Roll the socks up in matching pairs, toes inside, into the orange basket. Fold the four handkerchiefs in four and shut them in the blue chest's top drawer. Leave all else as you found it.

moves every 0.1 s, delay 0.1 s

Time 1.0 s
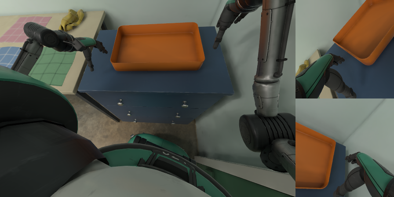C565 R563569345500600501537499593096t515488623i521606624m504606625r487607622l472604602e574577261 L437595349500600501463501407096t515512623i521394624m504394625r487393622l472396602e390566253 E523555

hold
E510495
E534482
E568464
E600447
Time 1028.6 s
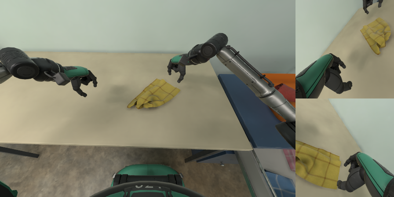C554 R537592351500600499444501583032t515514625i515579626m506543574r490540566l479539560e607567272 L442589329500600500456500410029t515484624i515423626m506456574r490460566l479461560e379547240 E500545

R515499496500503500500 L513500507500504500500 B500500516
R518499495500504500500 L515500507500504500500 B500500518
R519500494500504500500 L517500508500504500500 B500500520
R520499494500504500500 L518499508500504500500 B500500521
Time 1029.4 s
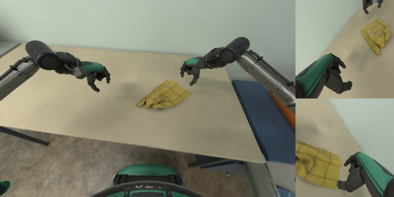C554 R552592347500600500454500589032t515514625i515579626m506543574r490540566l479539560e617564262 L455589335500600500446500416029t515484624i515423626m506456574r490460566l479461560e388561254 E500545

R521500491499505500500 L520499507501505500500 B500500523
R520500491499504500500 L519499506501504500500 B500500522
R519499492500504500500 L518500505500504500500 B500500520
R517499492500504500500 L516500505500504500500 B500500519
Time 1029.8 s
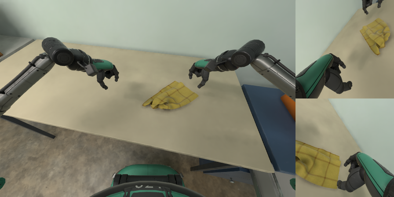C554 R561592343500600499460501591032t515514625i515579626m506543574r490540566l479539560e622560255 L464589338500600500441500420029t515484624i515423626m506456574r490460566l479461560e394566260 E500545

R515500493500503500500 L515500504500503500500 B500500517
R513500494500502500500 L512499504500502500500 B500500515
R510500494500502500500 L510500503500502500500 B500500511
R507499496500502500500 L508499502501502500500 B500500509
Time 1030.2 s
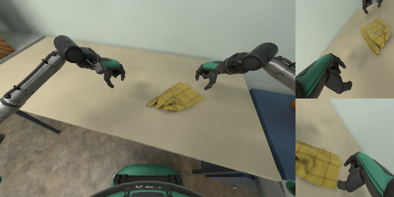C554 R568592340500600499464500593032t515514625i515579626m506543574r490540566l479539560e626556250 L470589340500600499437499422029t515484624i515423626m506456574r490460566l479461560e399568265 E500545

R505499498 L505499500 B500500506
R502499499 L502500500
R501500499
hold
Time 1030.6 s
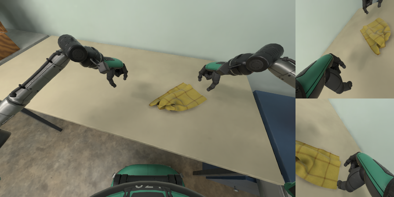C554 R570592339500600499466500594032t515514625i515579626m506543574r490540566l479539560e627554248 L472589341500600500436500423029t515484624i515423626m506456574r490460566l479461560e400568267 E500545

hold
R497500503501493499500t500501500i500498500 L506501498t500498500i500502499
R495501507502486499500t500505500i500495500 L513502496501501501500t500499500
R494502509502482499500i500495500 L516503495t500492499i500508499m500500499r500500499l500500499
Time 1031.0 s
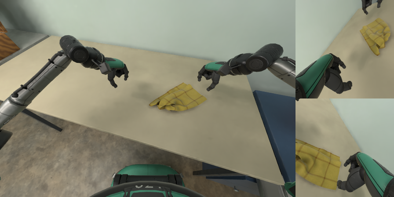C554 R569592340501600500459500591031t515515625i515578626m506543574r490540566l479539560e627554248 L474589341500600500436500424027t515483624i515425625m506456574r490460566l479461560e401568267 E500545

R494502508502482499500t500505500i500495500 L516503495501501501500t500498500i500501500m499500500r500500499l501500500
R493501507502482498500i500496499 L516504495t500496500i500502500m499500500l501500500
R493501507502483498500t500510498i501488498m500500498r500500498l500501498 L515503495501501501500t501488498i501511498m500500498r500500498l500500498
R493502508502483499500t500502500i500497500m500501500r500499500l500501500 L515503495t500498500i500502500m501500500r500500501l499500500
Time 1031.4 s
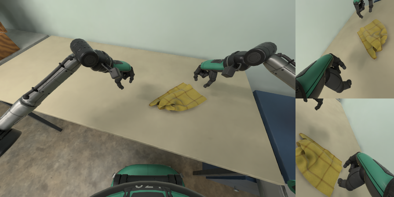C554 R567593344503600503437499577022t515521624i515572625m506543574r490540566l479539559e625557252 L481591339498600502435500424020t515478624i516428625m506456574r490460566l479461559e404570269 E500545

R494502509502482499500t500499500i500503500m500500501r500500501l500500501 L515503496501501501500t500491499i500509499m501500499r500500499l500500499
R494501508502482499500i499506501r500500501 L516503496t499507501i499494501m500500502r500500501l500500501
R494502508502483499500 L516503495501501501500i499494501
R494502508502483498500 L516503495t500507501
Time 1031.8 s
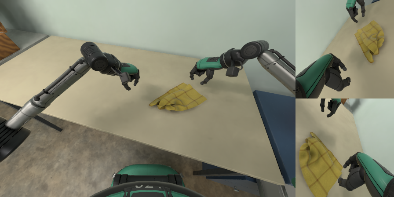C554 R564594347503600507419498559021t515522624i515572625m506543575r490540566l478539560e621560257 L487593337497600502434500425014t515474624i515432625m506457574r490460565l478461559e407572271 E500545

R494501508503482498500 L516503495501501501500
R494501507502482499500 L515503495
R494502507502483499500 L515503495501501501500
R494502508502483498500 L516503495
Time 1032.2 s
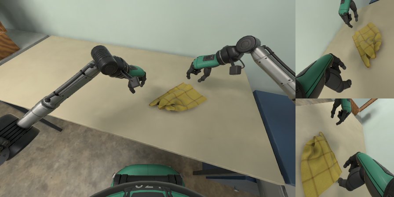C554 R561595351503599511407499536021t515522624i515573626m506543575r490540566l478539560e616562264 L494594335496600504433500426021t515479624i515428625m506457575r490460566l478461559e411574273 E500545

R494502508502483498500 L515503496501501501500
R494504506502482499500 L514506496501502501500
R494507504503482500500 L513508496501502501500
R495508503503483501500 L513509496501502501500
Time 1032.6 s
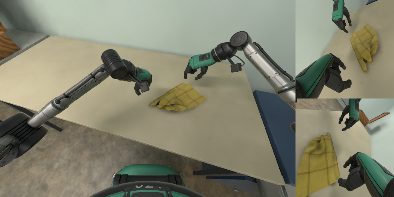C554 R559596354502599514401500514021t515522624i515573626m506543575r490540566l478539560e611563270 L499596334494600505432500427021t515479624i515428625m506457575r490460566l478461559e415575275 E500545

R495508503502483501500 L513509497
R495508503502482500500 L513510497501502501500
R495508503503482500500 L513509497502502501500
R495508503503483500500 L512509496
